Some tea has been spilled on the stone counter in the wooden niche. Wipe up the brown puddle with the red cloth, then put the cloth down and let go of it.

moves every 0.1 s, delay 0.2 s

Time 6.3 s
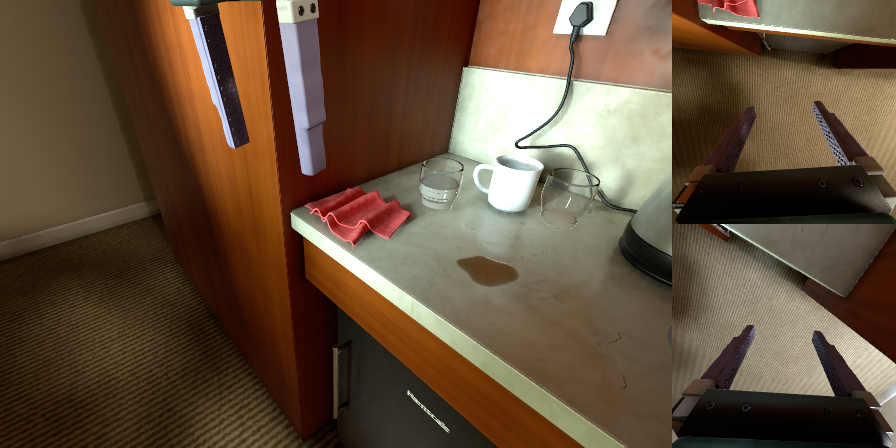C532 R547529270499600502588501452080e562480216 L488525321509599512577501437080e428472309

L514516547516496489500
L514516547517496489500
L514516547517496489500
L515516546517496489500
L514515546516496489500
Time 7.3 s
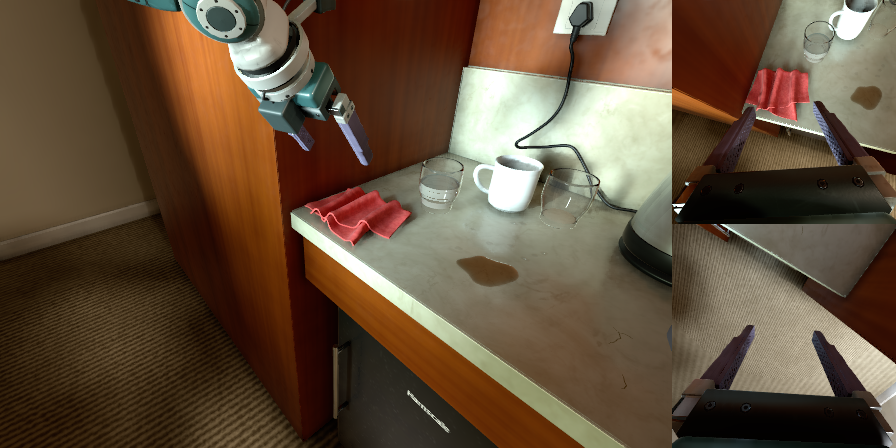C532 R547529270500600502588501452080e562480216 L501540364535572561586502448080e430479309

L507506523513497491500
hold
hold
hold
hold
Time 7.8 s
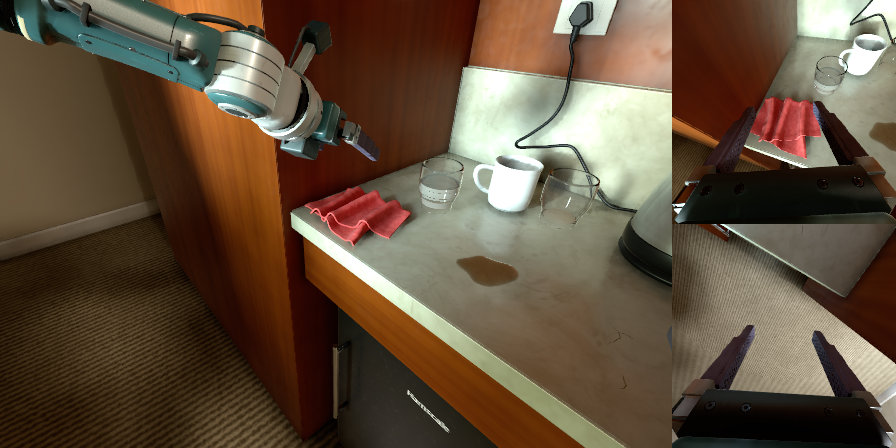C532 R547529270500600502588501452080e562480216 L505544376540554574588500452080e436487309

R500501500 L500501500
R500506500e500506500 L500506500e502504501
R500514500e500514500 L500514500e502512501
R500523500e500522500 L500523500e502520501
R500528500e500525500 L500529500e502526500
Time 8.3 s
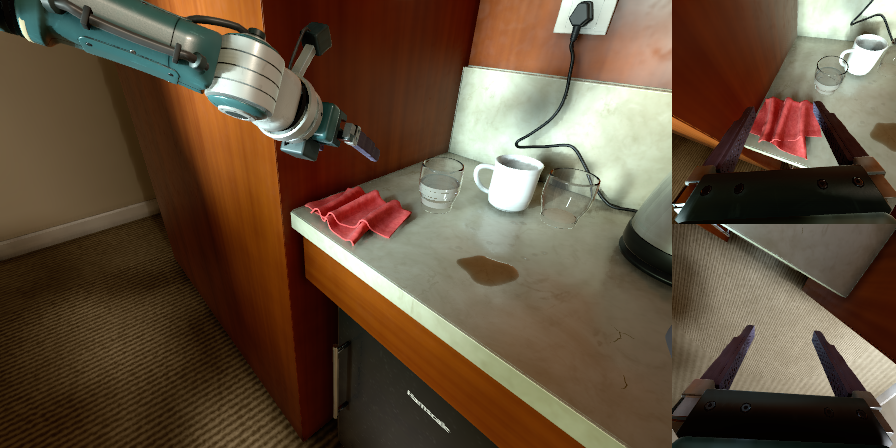C532 R547531270499600502588501452080e562480216 L505545376540554574588500452080e436487309

R500527500e500525500 L500528500e502526500
R500525500e500524500 L500525500e501525500
R500521500e500523500 L500521500e500523500
R500515500e500519500 L500515500e498519501
hold
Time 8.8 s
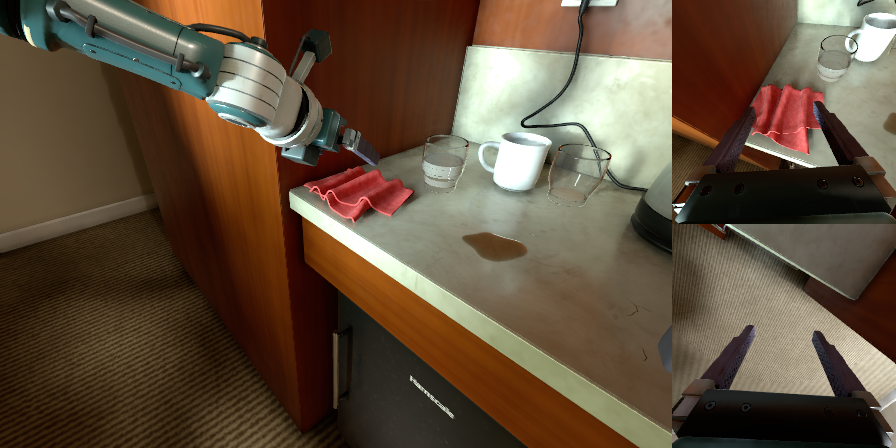C531 R546531269499600502588501453080e562479215 L503545376540554575588500453080e436486308

R500502500
hold
hold
hold
L500501500
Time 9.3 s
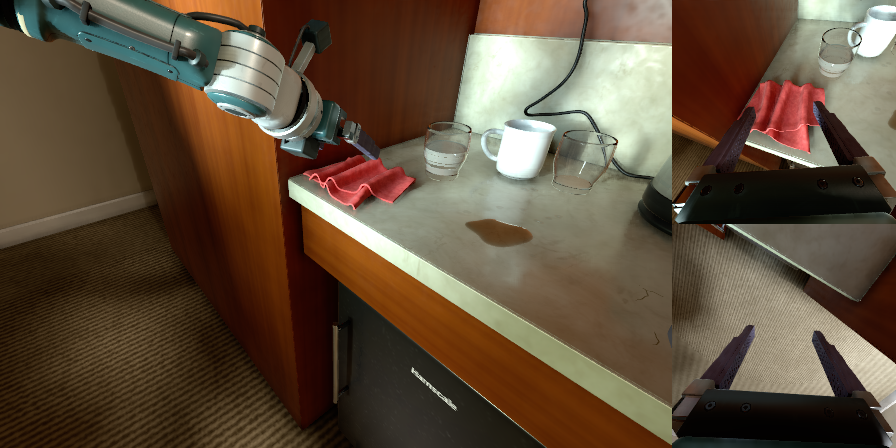C532 R547530266500600502587501451080e562481212 L506545373541554574587500451080e437487308

L503505508
L508510517
L512517525500499500500
L513521527
L511525523
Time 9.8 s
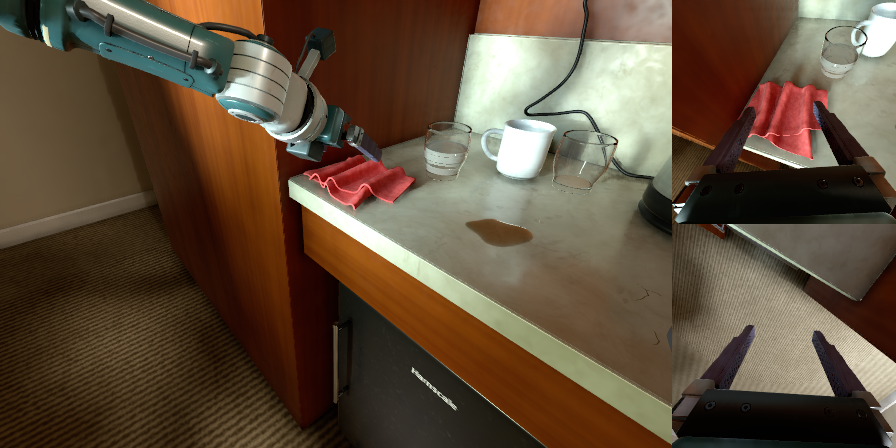C532 R548531266500600502587501451080e562481212 L508547377541554574587500451080e440489308

L508526517
L504522510
L501518505
L500513502
L500510500
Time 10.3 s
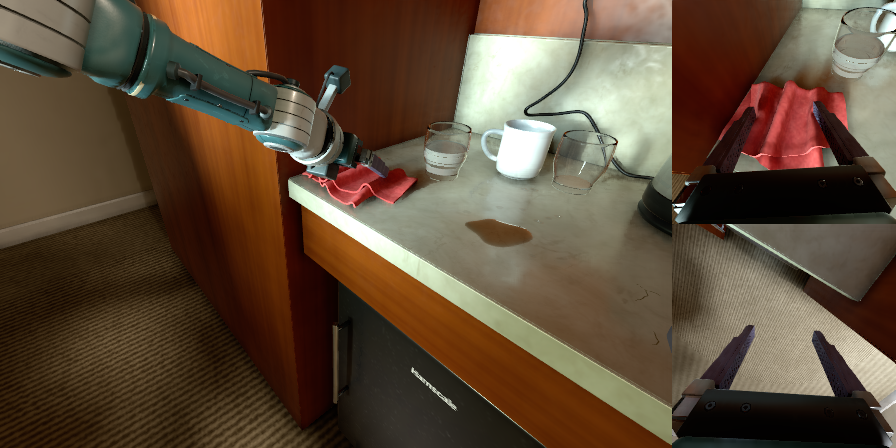C532 R548531266500600502587501451080e562481212 L512558386541554574588500452080e455497306

L500507500
R500500500 L500506499
hold
L499505497
hold
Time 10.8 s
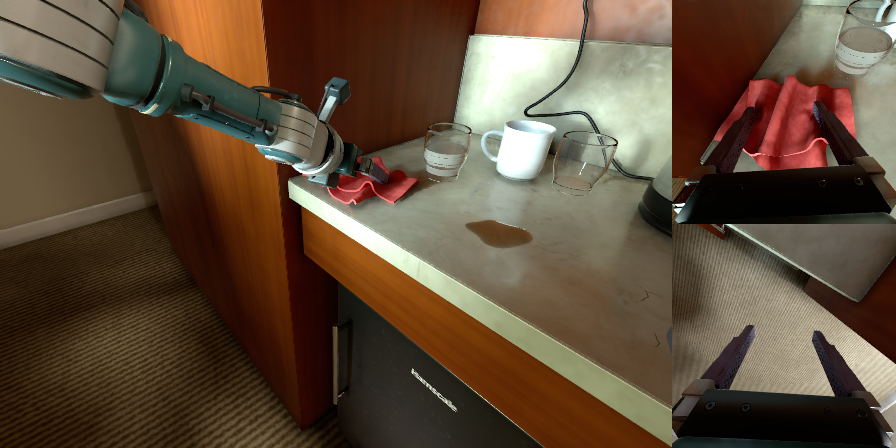C532 R548531266499600502587501451080e562481212 L512560387541553574588500452080e458500305

hold
L499504496499500501460
L498503496499500501490
L498503496499500501490
L498503496499500501490
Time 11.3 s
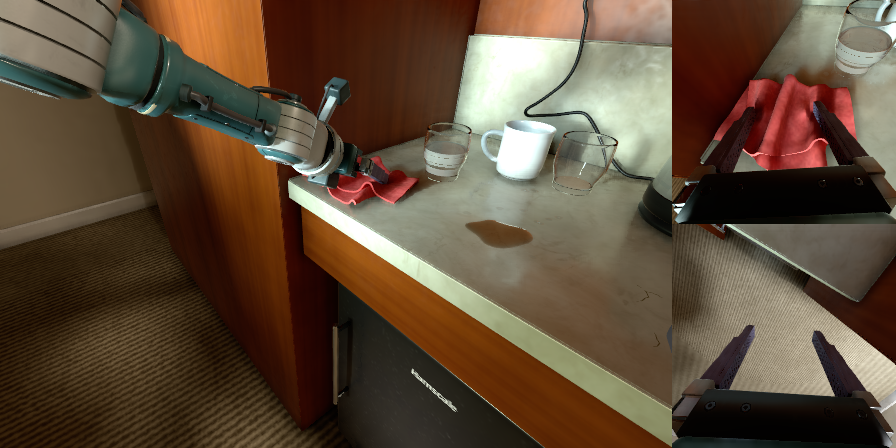C532 R548531266499600502587501451080e562481212 L512560386541553574588500452080e458500305

L498503496499500501490
L499503496499500500490
L499503496499500500490
L499503497499500500490
L498503497499500501490
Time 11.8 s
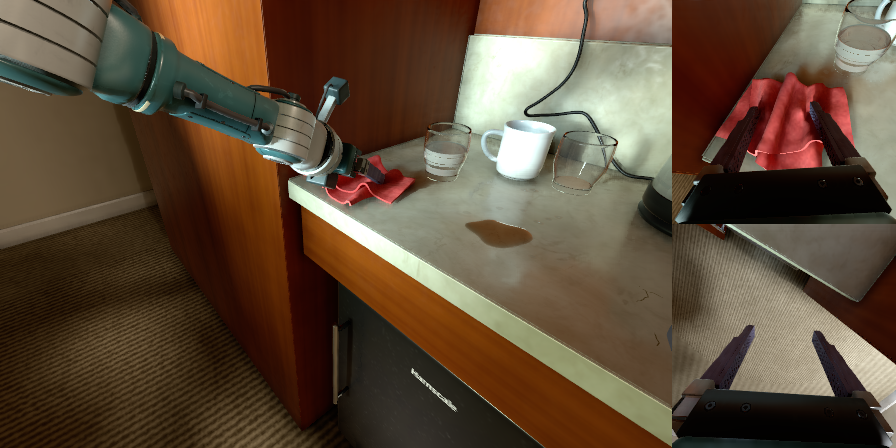C532 R548531266500600502587501451080e562481212 L512560386541553574588500452070e456500305

L498503497500500501490
L499503496500500500490
L499503496499500500490
L499503497499500500490
L498503497499500501490
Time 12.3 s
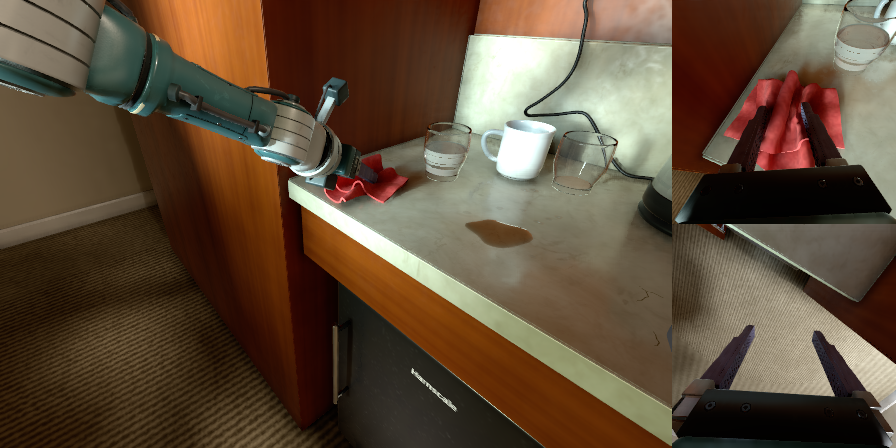C532 R548531266499600502587501451080e562481212 L512560385541553575588500452042e455500305

L498503497499500501490
L499501496499500501490
L500493491499501500490
L504484483499502500490
L513479473500503500491
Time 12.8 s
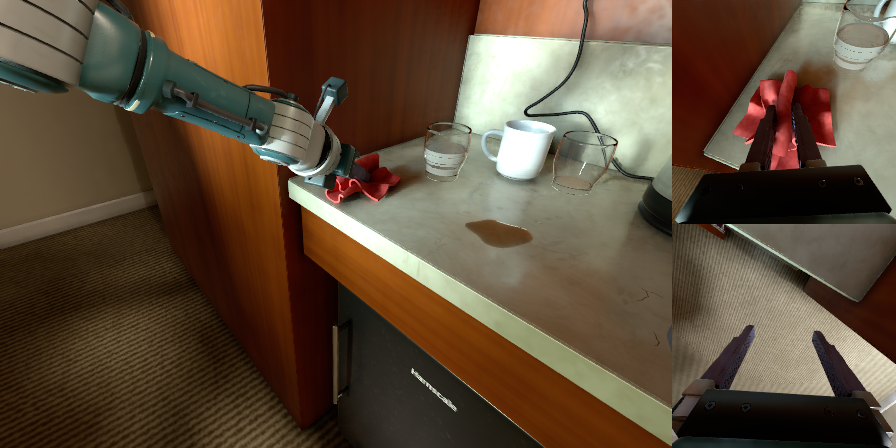C532 R548531266499600502587501451080e562481212 L511560384540554574588500452018e454499305

L525479465500504501493
L536486461500504500494
L541492462499503500495
L545501464499503500495
L546507468500503500500
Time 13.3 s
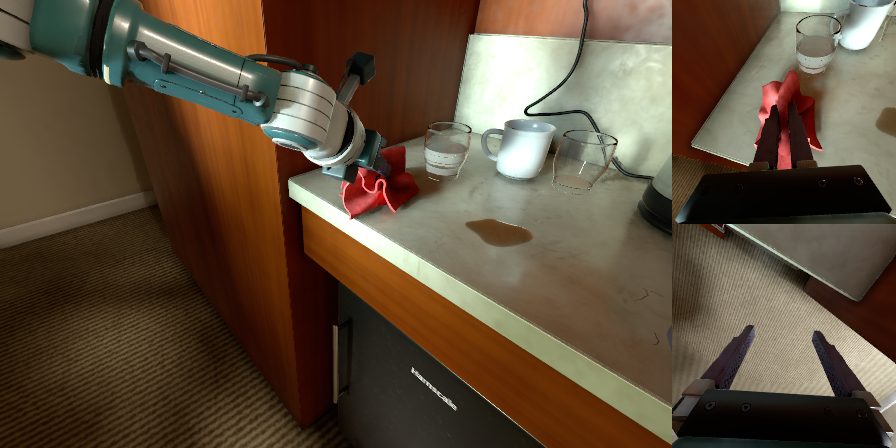C532 R547531266499600502587501451080e562481212 L521552370544554572585500448010e448495307

L542513475500504500500
L535516483500504500500
L524516491500504500500
L516513496500503500500
L508508499
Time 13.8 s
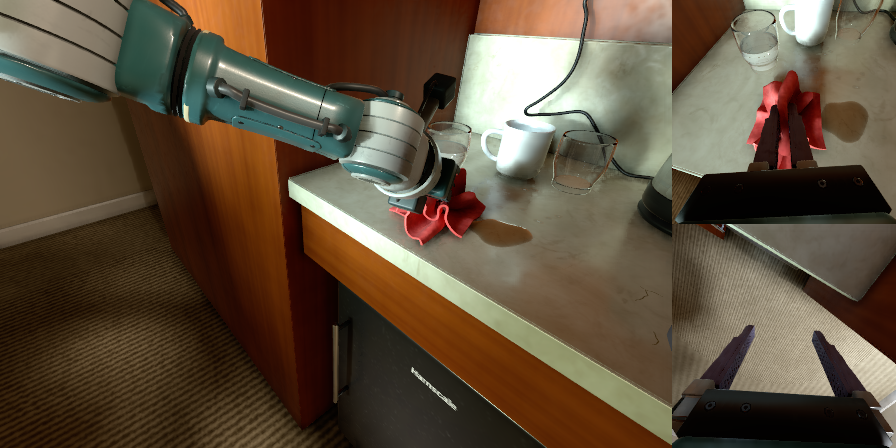C532 R548531266500600502587501451080e562481212 L540557358547555569583500443010e461500304

hold
L500501500500501500500
hold
hold
L500501497500501501500
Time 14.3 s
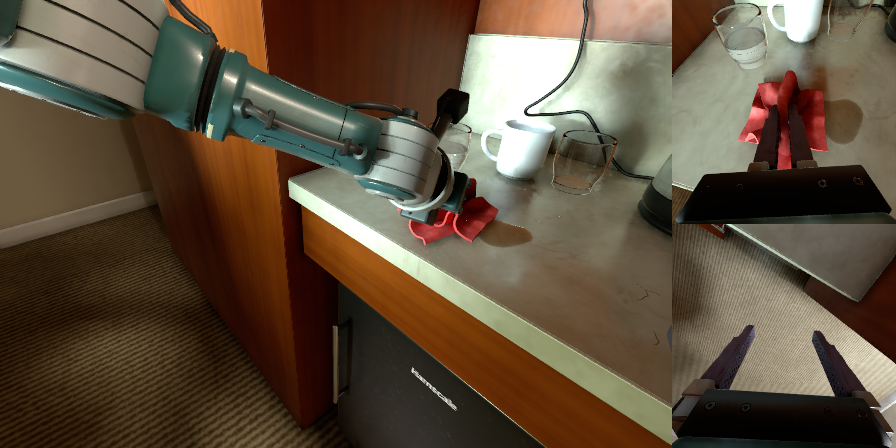C532 R548531266499600502587501451080e562481212 L543559357549555568581500442010e466502302

L501501488500502501500
L505502478500504500500
L513502469499507500500
L523502464499509500500
L533502462500511500500
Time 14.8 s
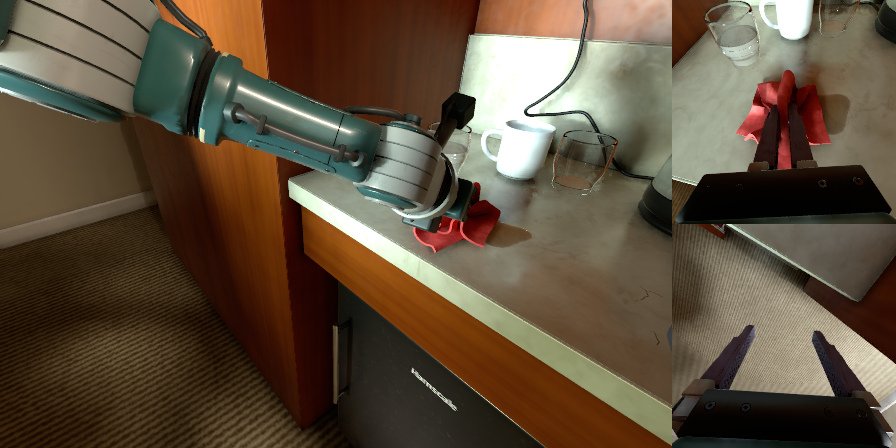C532 R548531266499600502587501451080e562481212 L544560352551555567580500439010e464503302

L539502463500512500500
L541501468500512500500
L539501475499510500500
L533502486499507500500
L524502498
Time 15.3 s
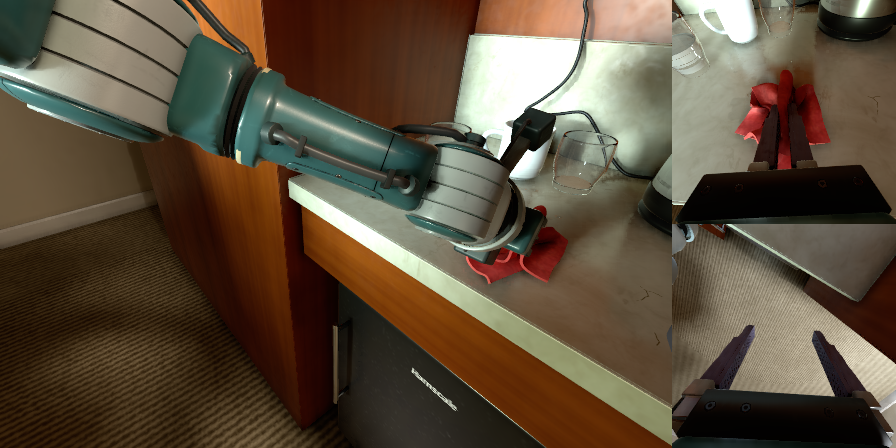C532 R547531266500600502587501451080e562481212 L559560336561555557568501427010e471505299

L513502510500501500500
L501501521500498500500
L487501531500494500500
L474501539500491501500
L464502541500490501500
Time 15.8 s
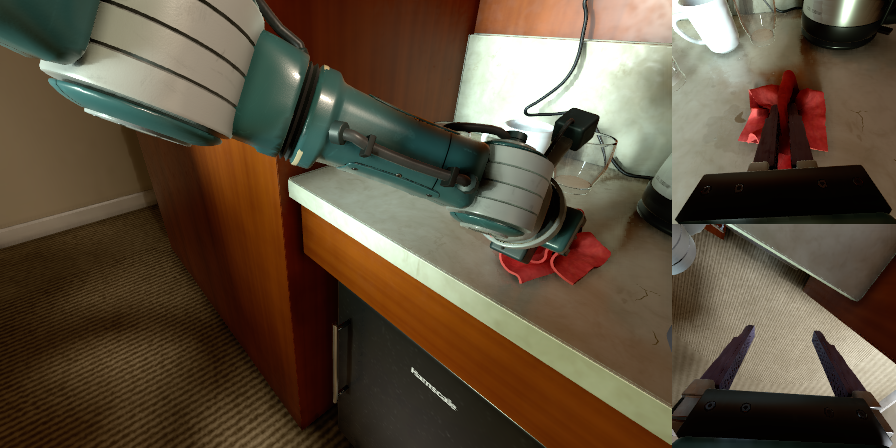C532 R548531266500600502587501451080e562481212 L567560338563555555566500425010e480504295

L458502540500489501500
L456502534500489500500
L457502526500490500500
L463502515500492500500
L472502505
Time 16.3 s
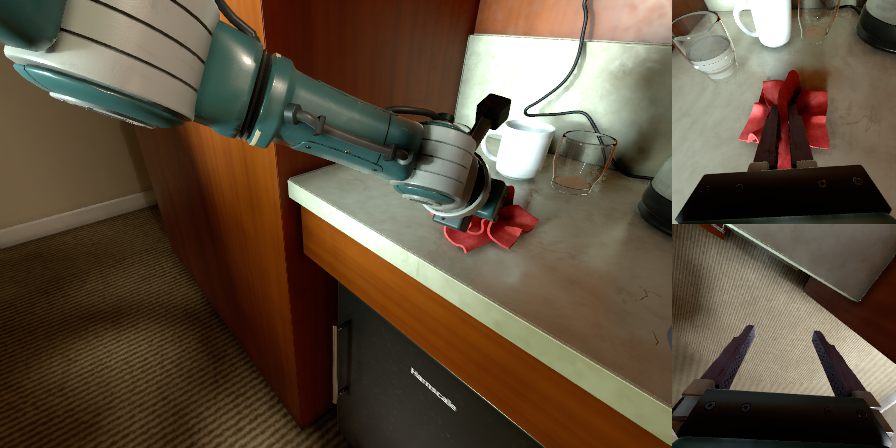C532 R548531266499600502587501451080e562481212 L552560354554555564577500436010e473503299

L486502494500498501500
L500502484500501501500
L514503474500505501500
L525503467499508500500
L534503462499510500500
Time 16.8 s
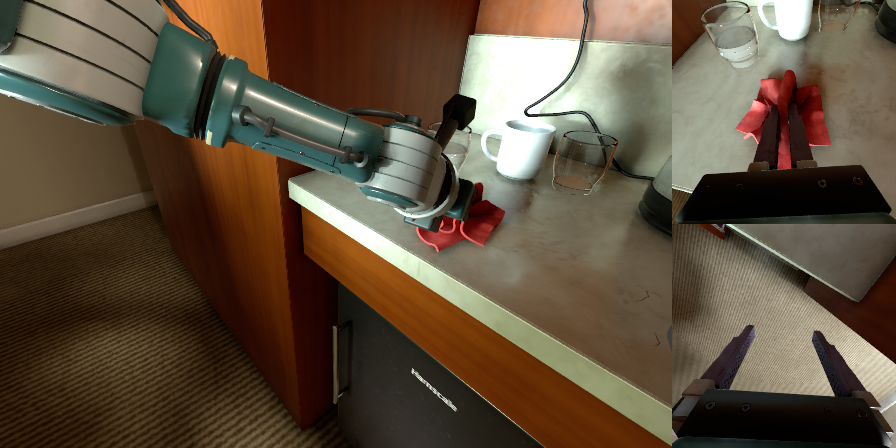C532 R547531266499600502587502451080e562481212 L545560353551555566579500439010e465503302

L539502461499511500500
L540502464499511500500
L536503471499510500500
L528502481499508500500
L519502491
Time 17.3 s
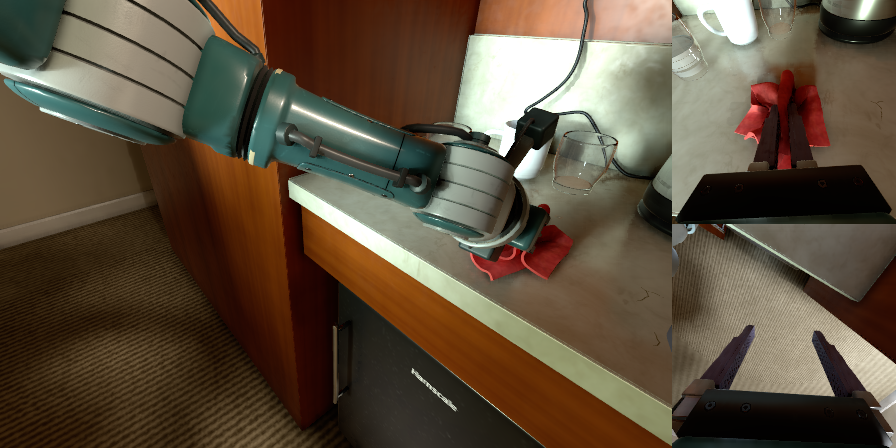C532 R548531266500600502587501451080e562481212 L561560337561555558569500427010e473505298

L507502502499501500500
L496502514500498500500
L482502525500494501500
L471502535500491501500
L461502539500489501500
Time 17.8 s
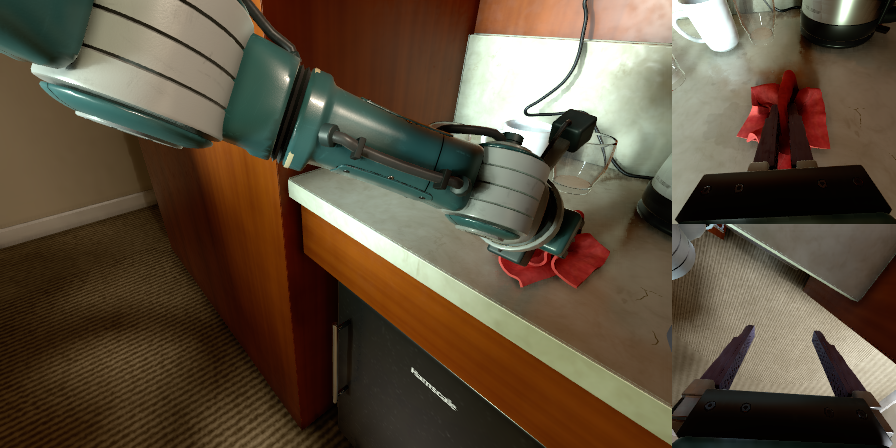C532 R548531266500600502587501451080e562481212 L566560337563555555566500425010e479504296

L458502539500489500500
L457502536500489501500
L461502529500490501500
L467502520500492501500
L476502511500494500500
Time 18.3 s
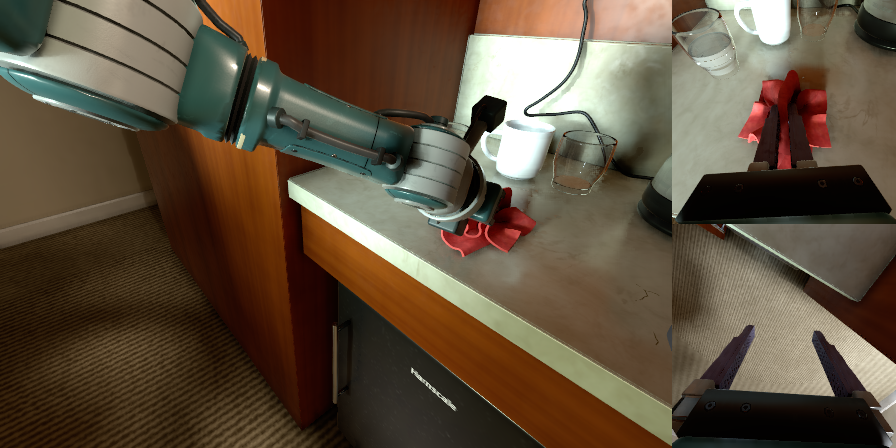C532 R548531266499600502587501451080e562481212 L550560353554555564577500436010e471503300

L485502506
hold
hold
hold
L489494502500497501500
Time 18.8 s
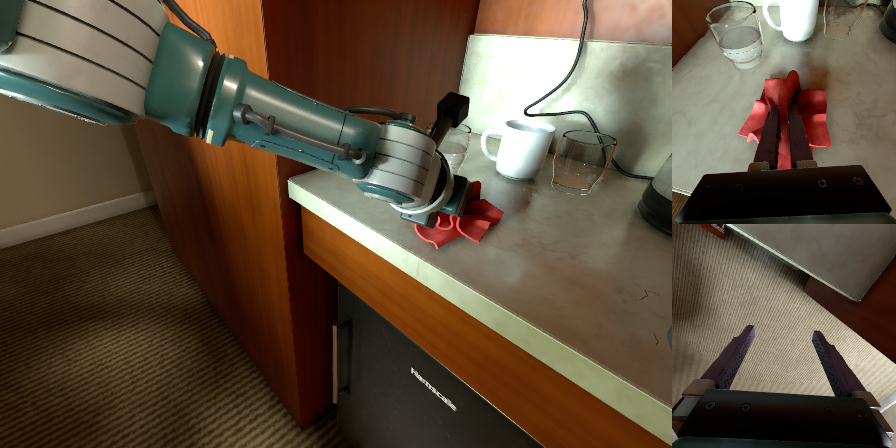C532 R548531266500600502587501451080e562481212 L544560357550554567580499440010e465503302

L481485503500496501500
L471478510500496501500
L465477519500496500500
L461483527501496500500
L460490531501496500500
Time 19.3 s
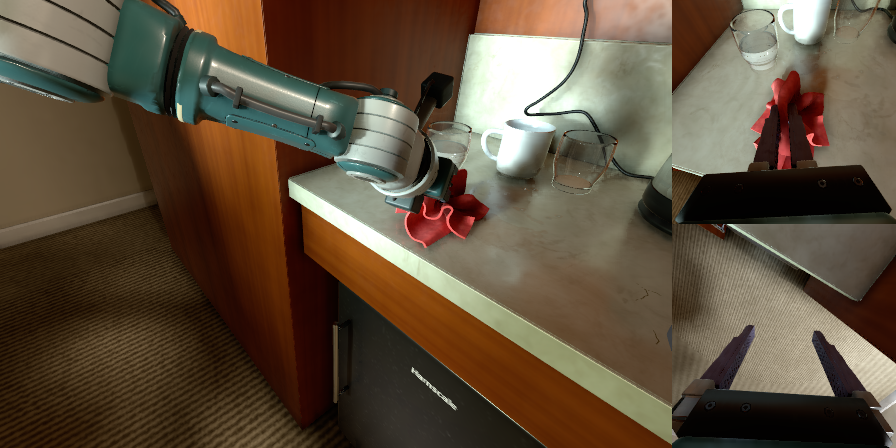C532 R548531266499600502587501451080e562481212 L536555359547555569582500443010e460500304

L462498535500496500500
L466504537500496499500
L474510535500496499500
L481514530501496500500
L491514521501496500500
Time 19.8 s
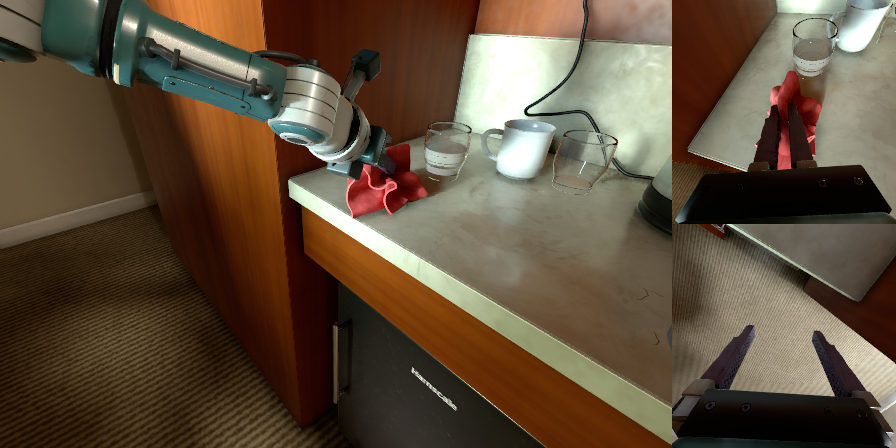C532 R548531266499600502587501451080e562481212 L519552374544555571585500448010e449495307

L497512514501496500500
L500507506
L500503502500498500500
hold
hold
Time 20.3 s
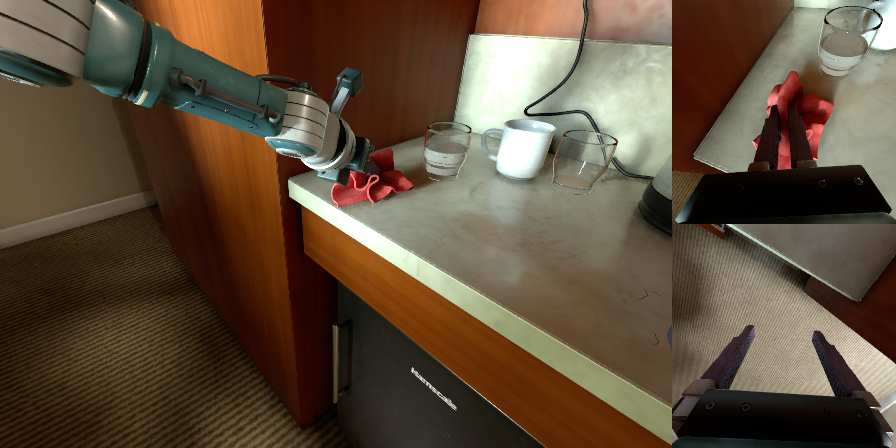C532 R548531266500600502587501451080e562481212 L516557382541554574588500452010e455498306

hold
L500501501500500500540
L500502501500500500540
L500502500500500500540
L500501499500499500540
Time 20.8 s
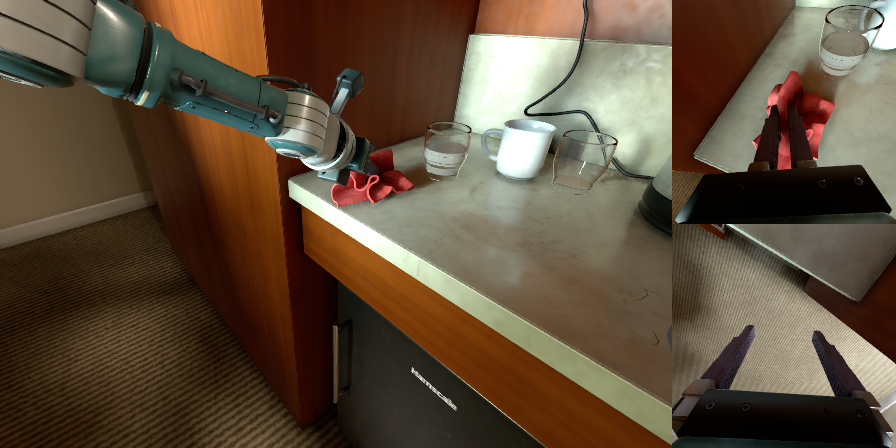C532 R548531266499600502587501451080e562481212 L516558382541554574588500452010e455498306

L500500499500499500540
L500499499500500500540
L499497499500500500540
L498493498500500500538
L497486495
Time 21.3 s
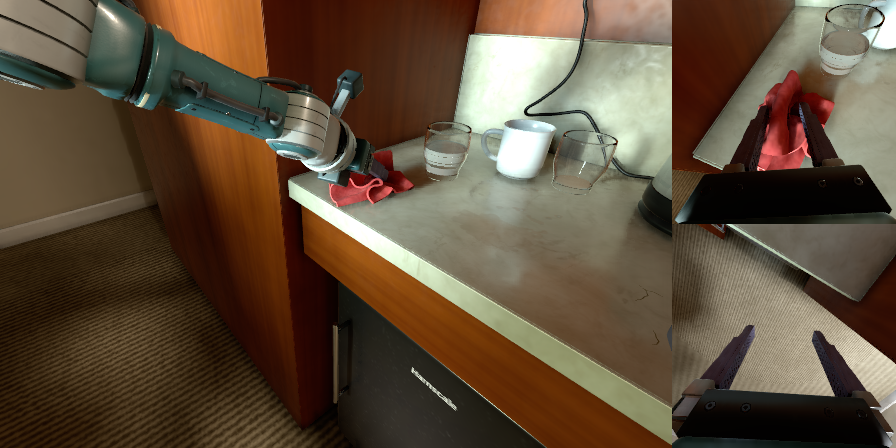C532 R548531266499600502587501451080e562481212 L516558382541554574588500452047e455499306

L496478491
L491467484
L488459478
L484456472
L483457468
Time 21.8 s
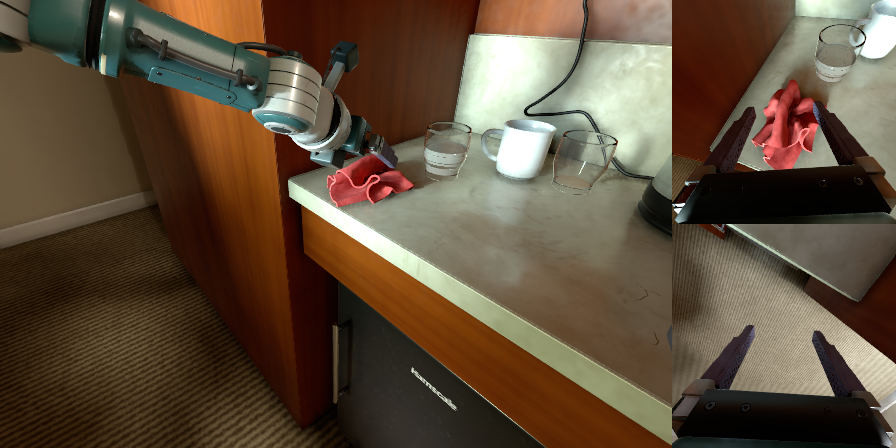C532 R548531266499600502587501451080e562481212 L513548378540554574588500452080e447494307

L483466470
L486476474
L492488485
L497495493
hold
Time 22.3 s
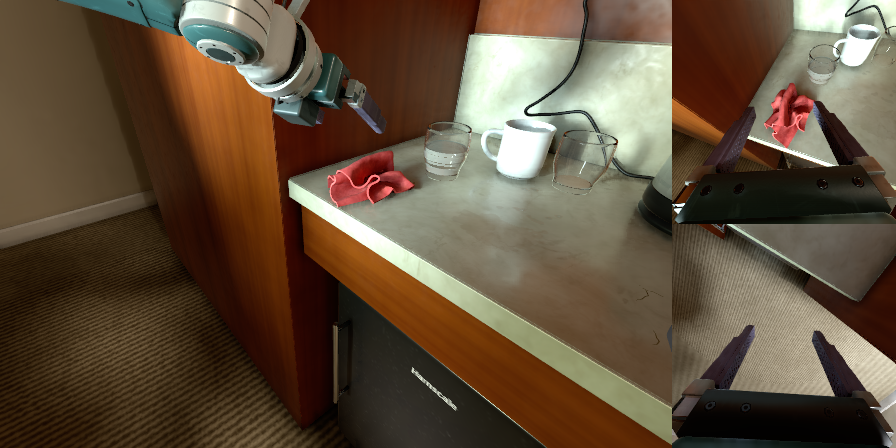C532 R548531266499600502587502451080e562481212 L506532364540554574588500452080e431482307

hold
hold
hold
hold
hold
